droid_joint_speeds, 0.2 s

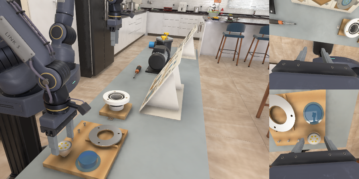R joints 33 24 10 119 -41 36 12, 355 -350 69, 0 0 -100, -5 -100 0, 70. L joints -2 0 5 116 -22 68 16, 341 236 262, 0 0 -100, 0 -100 0, 50. Torso joints 534. Base. Camera 649 -769 486, -16 89 -43, 98 20 5

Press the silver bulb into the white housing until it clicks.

[-0.02, 0.09, -0.08, 0.03, -0.09, -0.16, 0.12, 0.36, 0.00, -0.02, 0.00, 0.01, 0.00, 0.01, 0.00, 0.55, 0.000, 0.000, 0.000, 0.00]
